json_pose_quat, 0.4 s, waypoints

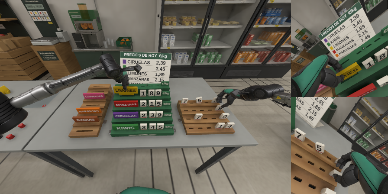R 585 -400 108, 7 3 -100, 99 11 7, 22, tips 15 28 124, 24 65 125, 7 65 125, -10 40 66, -21 39 59. L 569 176 201, 8 0 -100, -99 -14 -8, 7, tips 15 -36 124, 24 -57 126, 7 -58 125, -10 -43 55, -22 -42 51. Base. Head 6 38. Camera 117 9 543, 74 8 -67, 11 -99 -1
{"right": {"position": [0.585, -0.400, 0.108], "rotation": [0.014, 0.668, 0.743, 0.036], "gripper": 0.022, "thumb": [0.015, 0.028, 0.124], "index": [0.024, 0.065, 0.125], "middle": [0.007, 0.065, 0.125], "ring": [-0.010, 0.040, 0.066], "little": [-0.021, 0.039, 0.059]}, "left": {"position": [0.569, 0.176, 0.201], "rotation": [0.025, -0.753, 0.657, -0.028], "gripper": 0.007, "thumb": [0.015, -0.036, 0.124], "index": [0.024, -0.057, 0.126], "middle": [0.007, -0.058, 0.125], "ring": [-0.010, -0.043, 0.055], "little": [-0.022, -0.042, 0.051]}, "base": [0.000, 0.000, 0.000], "head": [0.106, 0.662]}

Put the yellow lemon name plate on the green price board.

{"right": {"position": [0.585, -0.405, 0.092], "rotation": [0.015, 0.668, 0.743, 0.036], "thumb": [0.015, 0.029, 0.124]}, "left": {"position": [0.569, 0.175, 0.196], "rotation": [0.024, -0.753, 0.657, -0.029], "gripper": 0.000, "thumb": [0.017, -0.053, 0.118], "index": [0.022, -0.048, 0.123], "middle": [0.006, -0.051, 0.122], "ring": [-0.010, -0.044, 0.055]}}
